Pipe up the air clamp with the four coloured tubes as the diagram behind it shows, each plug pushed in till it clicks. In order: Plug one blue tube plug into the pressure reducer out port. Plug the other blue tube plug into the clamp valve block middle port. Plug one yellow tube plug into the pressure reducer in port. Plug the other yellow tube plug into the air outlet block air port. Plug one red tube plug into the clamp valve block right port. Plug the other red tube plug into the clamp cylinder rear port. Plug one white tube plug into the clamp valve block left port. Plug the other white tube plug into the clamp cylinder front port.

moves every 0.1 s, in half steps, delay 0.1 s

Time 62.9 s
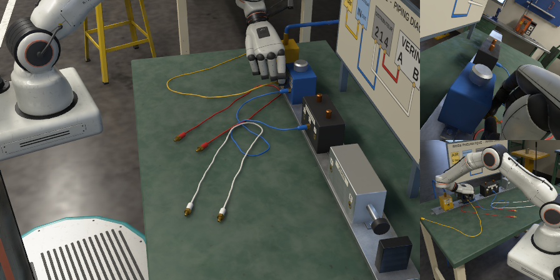C535 R547721628521596482507480402000t522554654i526579657m509564589r485561580l469559572e447618626

hold
hold
hold
hold
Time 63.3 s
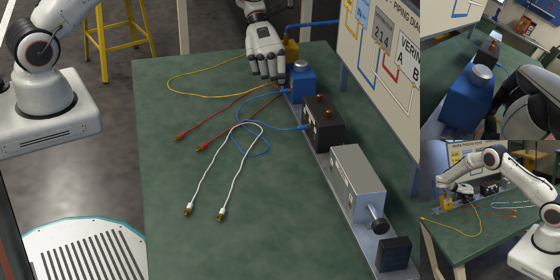C535 R547721628521596482507480402000t522554654i526579657m509564589r485561580l469559572e447618626

hold
hold
hold
hold
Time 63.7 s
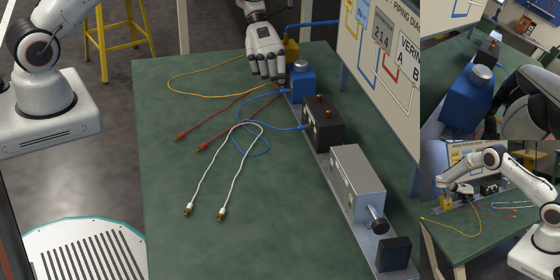C535 R547721628521596482507480402000t522554654i526579657m509564589r485561580l469559572e447618626

hold
hold
hold
hold
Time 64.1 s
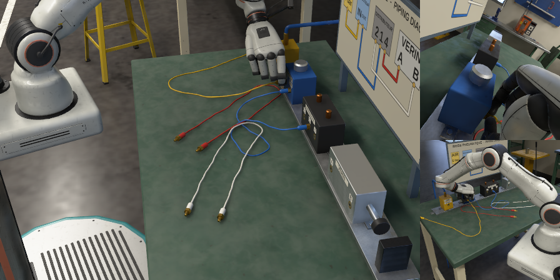C535 R547721628521596482507480402000t522554654i526579657m509564589r485561580l469559572e447618626

hold
hold
hold
hold
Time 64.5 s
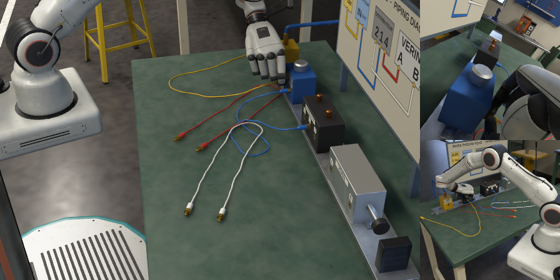C535 R547721628521596482507480402000t522554654i526579657m509564589r485561580l469559572e447618626

hold
hold
hold
hold
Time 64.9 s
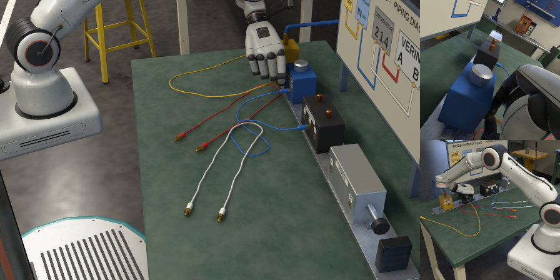C535 R547721628521596482507480402000t522554654i526579657m509564589r485561580l469559572e447618626

hold
hold
hold
hold
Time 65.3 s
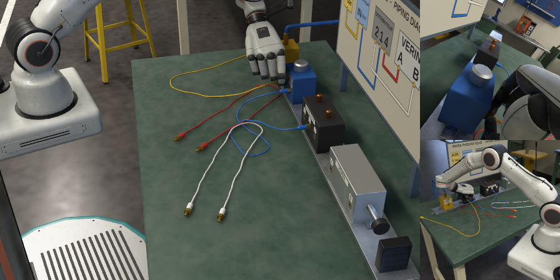C535 R547721628521596482507480402000t522554654i526579657m509564589r485561580l469559572e447618626

hold
hold
hold
hold
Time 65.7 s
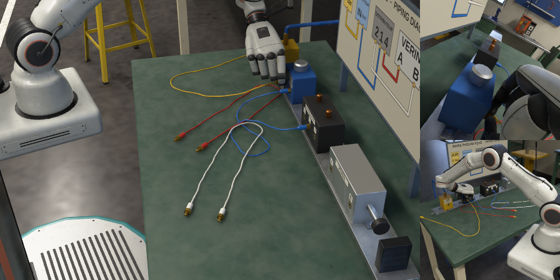C535 R547721628521596482507480402000t522554654i526579657m509564589r485561580l469559572e447618626

hold
hold
hold
hold
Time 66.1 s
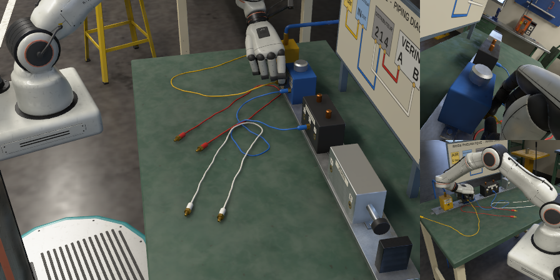C535 R547721628521596482507480402000t522554654i526579657m509564589r485561580l469559572e447618626

hold
hold
hold
hold
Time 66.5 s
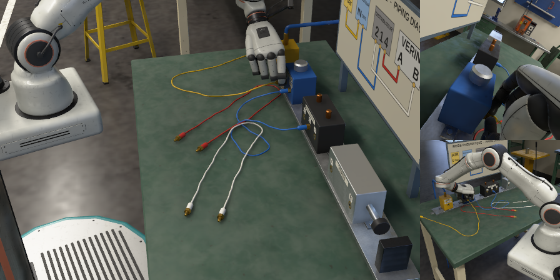C535 R547721628521596482507480402000t522554654i526579657m509564589r485561580l469559572e447618626

hold
hold
hold
hold
R494500500t499512493i503487493
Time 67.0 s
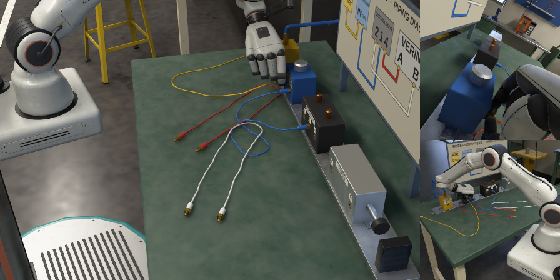C535 R547721628521596482507480402000t522554654i526579657m509564589r485561580l469559572e447618626

R497500500t499505497i501494497
Rt500499500i499500500
Ri499501500
Rt500498500i500501500
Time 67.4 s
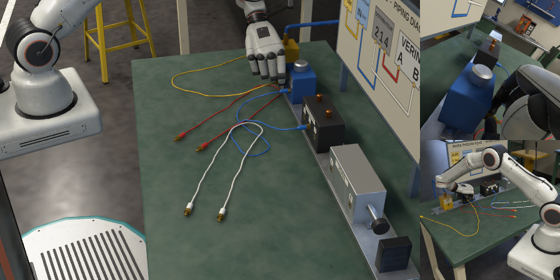C535 R547721628521596482507480402000t522553654i526581657m509564589r485561580l469559572e447618626

R496498499t500498500i500502499
R490486499t500495500i499504499m500500501r500500501l500500501
R480472497t501494500i499507499m500499507r500500504l500499502
R456454496i499505500m500497510r500498505l501497507
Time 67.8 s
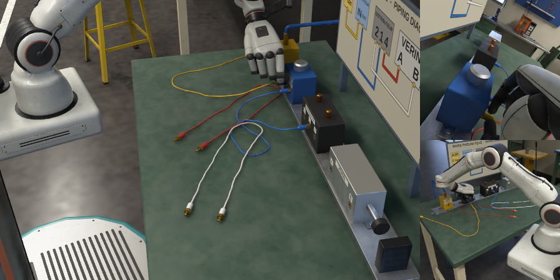C535 R545718628521596482507480402006t523548654i525586656m509564592r485561581l468559573e445615626

R431448502501498499500t502498501m500498511r500497509l501498504
R427460540506488500500m500500508r500499506l501498507
R434480581507478501500i500499500m500500503r500501505l501499506
R445492606509474503500i500499500m499500503r500500503l501499505
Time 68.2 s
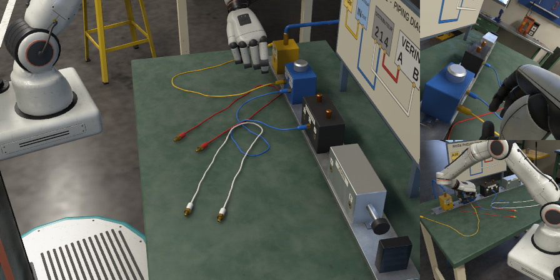C535 R531710637523596487516483403008t524546655i525588657m509562603r486559590l469556582e433602625

R454496612510472504500
R458498613513472504500r500499502l501500501
R458500613513470504500m500501501r500499502
R458508613513470504500
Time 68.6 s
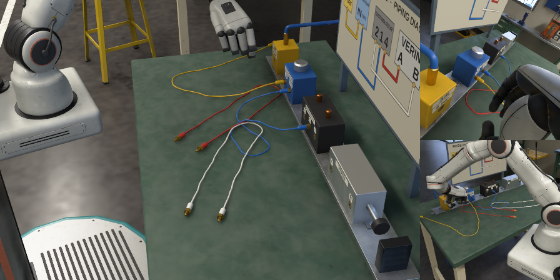C535 R522711662522597499537490407008t524546655i525588657m509561605r486558593l470556584e426599631

R458518611511472506500
R464532599510474504500
R472538582510478504500
R482532555509484503500
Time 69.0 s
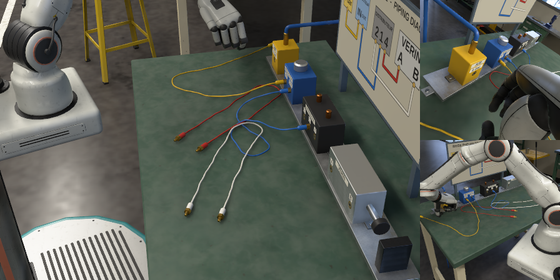C535 R513717685519598508553497416008t524546655i525588657m509562605r486557594l470556584e422602637

R490520533507490501500
R496510513
hold
hold
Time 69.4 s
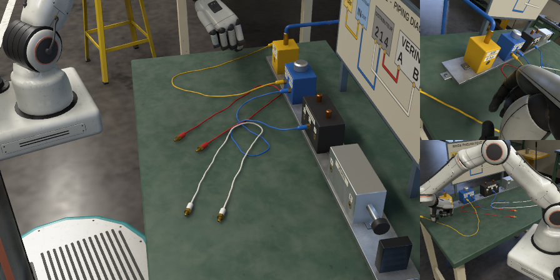C535 R512720690518598511557499418008t524546655i525588657m509562605r486557594l470556584e422603639

hold
R499498499
hold
R503502500
R514510503
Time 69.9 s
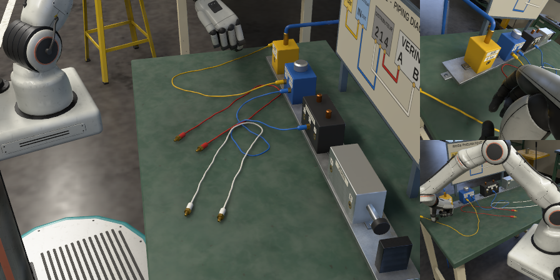C535 R512720690518598512557500418008t524546655i525588657m509562605r486557594l470556584e422603639

R525526506
R534544511
R530548510
R518538504
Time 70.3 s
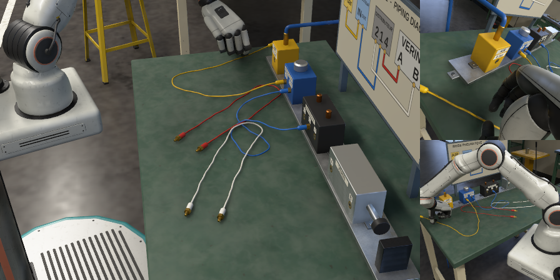C535 R519729692517598511557500418008t524546655i525588657m509562605r486557594l470556584e428611643

R504522499501502499500
R500508497
hold
hold
hold
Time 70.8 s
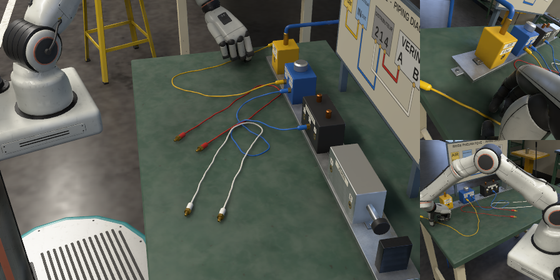C535 R519732692518598512556500417008t525546655i525588657m509562605r486557594l470556584e429613644

hold
R499500496
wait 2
Rt499499500
Ri500499500
Rt499502500i500497500
Rt500504500i501495500
Rt500504500
Rt500503500i500495500
R500500497t500503500i500495500
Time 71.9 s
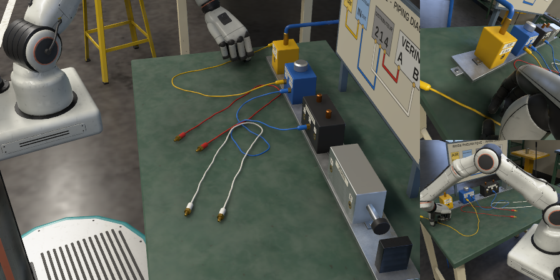C535 R519732692517598512556500417002t524549654i526583656m509562605r486557594l470556584e429613644

Ri500495500
Rt500503500i500495500
Rt500503500i500495500
Rt500503500i501495500
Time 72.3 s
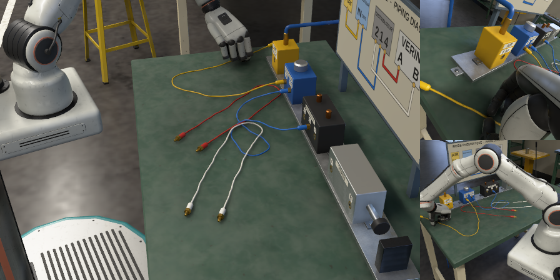C535 R520732692518598512556500417000t524553654i526578657m509562605r486557594l470556584e429613644

Rt500503500
R499500499t500503500
Rt500503501i500496500
Rt500504500i500496499
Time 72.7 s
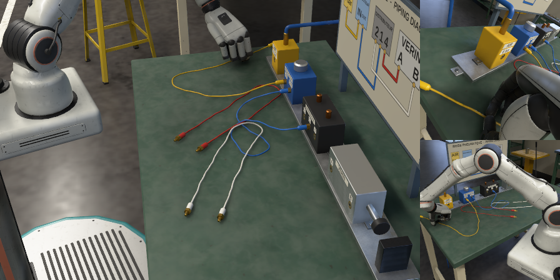C535 R519732692518598512556500417000t524556654i527574657m509562605r486557594l470556584e429613644

Rt500504500
Rt500501499i500498498
Rt501503498i501495497m500500497r500500497l500500498
Rt501504498m500500495r500500496l501500496
Rr500500496
Rm500500495r500500496l501501496
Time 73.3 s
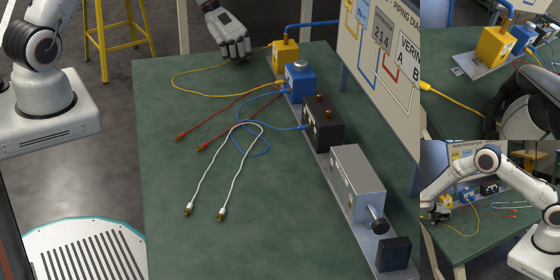C535 R519732692518598512556500417000t524556654i527574657m509562601r486557590l470556581e429613644

Rm500500496r500500496l501501496
Rm500500496r500501496
R499500496m500500496r500501496l500501497
R491496486m500500496r500501496l500501497
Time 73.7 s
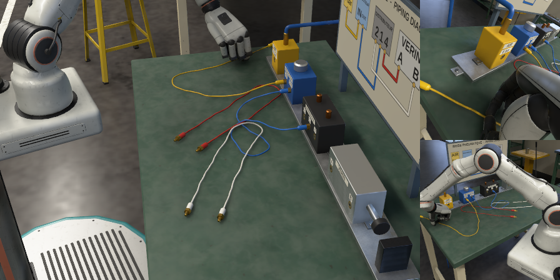C535 R519732692518598512556500417000t524556654i527574657m509562596r486558585l470557577e429613644

R481492473m500500496r500501496l500501497
R469486458m500501496l500501497
R456482445i501495497m500501497r499502498
R449484441m500502498l500501499
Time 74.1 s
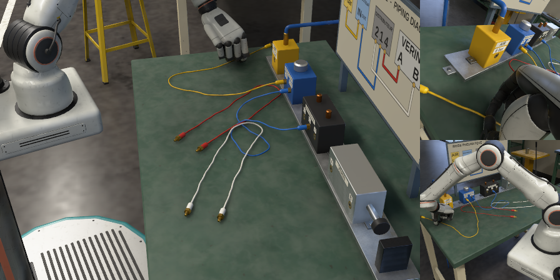C535 R515730686518598512557500418000t524556655i527574657m509563591r486559581l469558573e425605639

R445488439r499502499
R443494441r500502499
R443498441
R442498442
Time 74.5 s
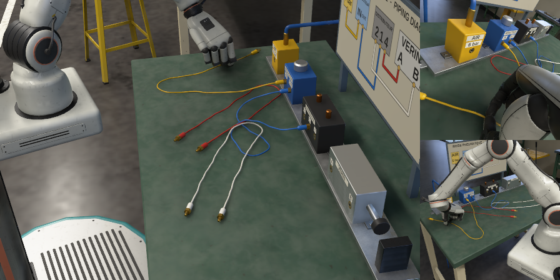C535 R503729673518598512557500418000t524556655i527574657m509564589r486561580l469559572e418595632

R442498442
R442498442
R446500447
R460508461
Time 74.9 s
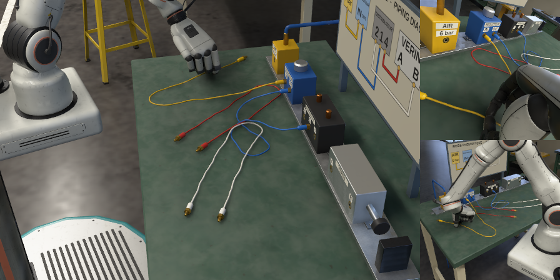C535 R490729661518598512557500418000t524556655i527574657m509564589r486561580l469559572e411588625

R477514477
R493512490
Rt501503499i501496498m500499501
Rt500502499i500497498m500499503r500499502l501499502
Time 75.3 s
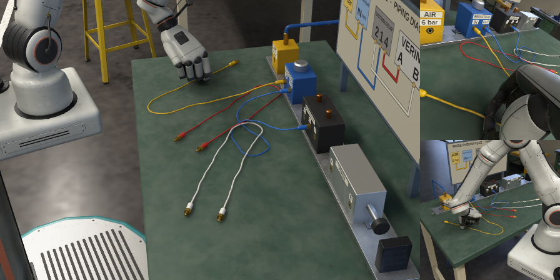C535 R486731657518598512557500418000t524556655i527574657m509564589r486561580l469559572e411588625

R499498499m500499505r500498504l501499504
Rm500500503r500499502l501499502
Rt500499499i500501499m500498504r500498503l501499502
Rt500494500i499508500m500499507r500498507l500500504
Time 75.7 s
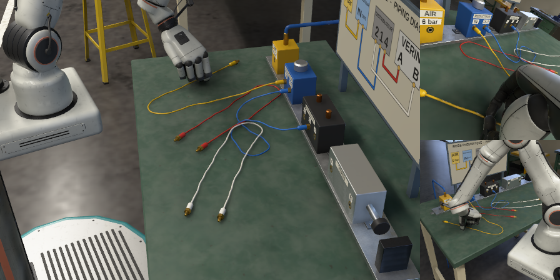C535 R486731657517598512557500418000t524556655i526574657m509563594r486560583l469558575e411588625

Rt500490500i498513500m499501507r500499505l500499505
Rm499501506r500500503
Rr500500503l500500502
Rm500500503l500500502
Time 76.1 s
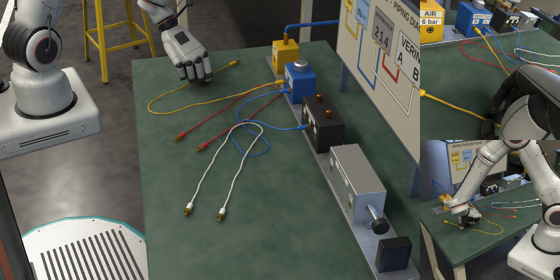C535 R486731657517598512557500418007t524547654i525587657m509563602r486558589l469557580e411588625

Rm500500502r500500503l500500502
Rm500499502r500500503l500500502
Rr500499502l501500502
Rm500500501l501499501
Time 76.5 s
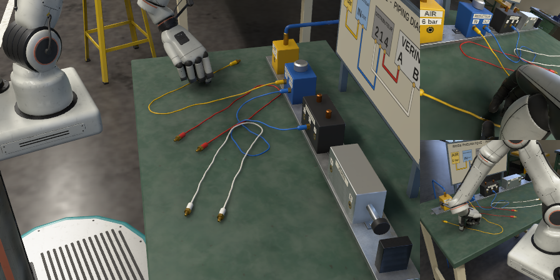C535 R486731657517598512557500418008t524546654i525588657m509562605r486558593l469557583e411588625

Rl501499501
R500496497
R500486497
R501472501
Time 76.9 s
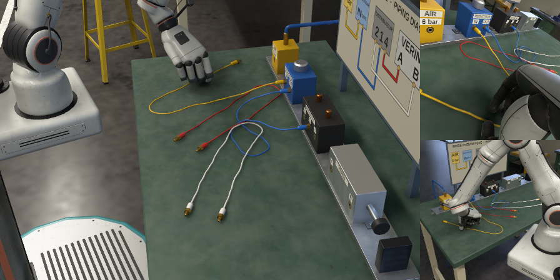C535 R486731657517598512557500418008t524546654i525588657m509562605r486557594l470556584e411588624

R514448511500498500500
R528430525500494500500
R551434542500490500500
R568454559500488500500
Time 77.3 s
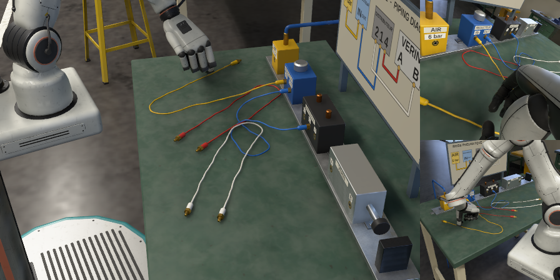C535 R491719661517598512559500419008t524546654i525588657m509562605r486557594l470556584e408585621

R571492559499490501500
R562520551500490500500
R544528535501492499500
R524518521
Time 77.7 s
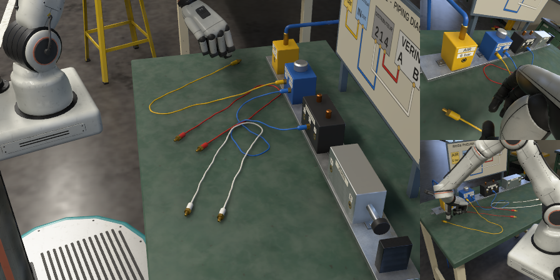C535 R505718673515598512565500424008t524546654i525588657m509562605r486557594l470556584e416592628

R509508508503498497500
hold
hold
hold
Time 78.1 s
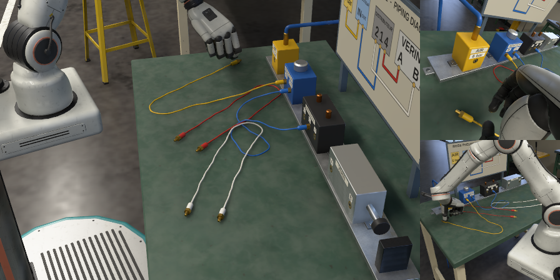C535 R507720676515598513566500425008t524546654i525588657m509562605r486557594l470556584e417593629

R510506504
R518518513500502500500
R530534521499506499500
R535544527500506497500
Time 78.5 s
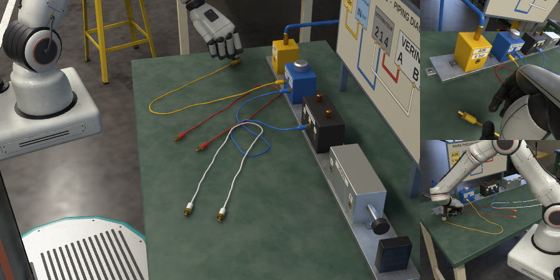C535 R510723678516598513565500424008t524546654i525588657m509562605r486557594l470556584e421598633

R524544518
R510534507
R501514499
R499502499
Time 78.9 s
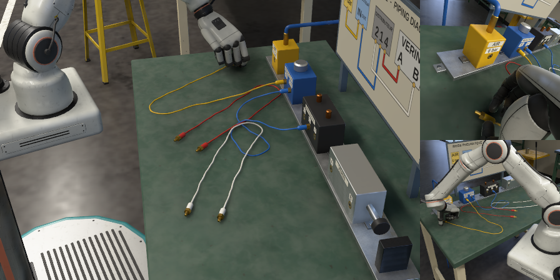C535 R514732681517598512563499423008t524546654i525588657m509562605r486557594l470556584e425604637

hold
hold
Rt500505500i500495500
hold
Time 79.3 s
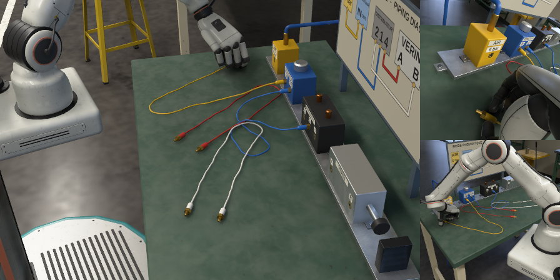C535 R514732681517598513564499423006t524547654i525587657m509562605r486557594l470556584e425604637

Ri501495500
Rt500503500i501495500
Ri500495500
Rt500498500i500499500
